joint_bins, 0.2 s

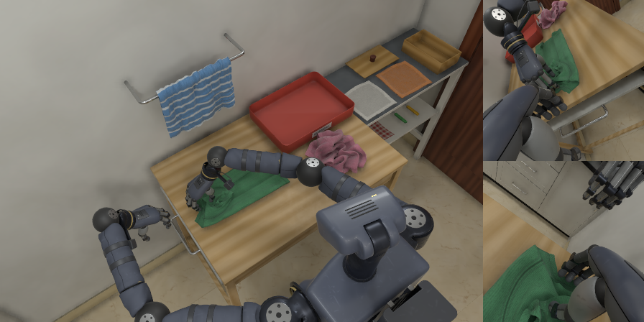R joints 86 -13 -81 35 103 -67 -45, 600 178 849, 0 -5 -100, 4 100 -5, 39, tips 15 20 124, 21 74 126, 4 74 126, -12 74 122, -28 76 109. L joints 83 57 -67 66 116 -95 -72, 558 373 923, 0 0 -100, -9 100 0, 59, tips 15 -10 124, 21 -84 125, 4 -84 125, -13 -85 122, -28 -87 110. Torso joints 558. Base. Camera -125 369 2099, 52 -26 -81, -55 -83 -8

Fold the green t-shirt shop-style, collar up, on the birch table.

126 128 128 128 127 129 127 104 128 128 128 128 128 128 128 128 128 128 128 128 128 128 128 128 128 128 128 128 128 128 159 128 128 128 128 128 128 128 128 128 128 128 128 128 128 128 128 128 128 128
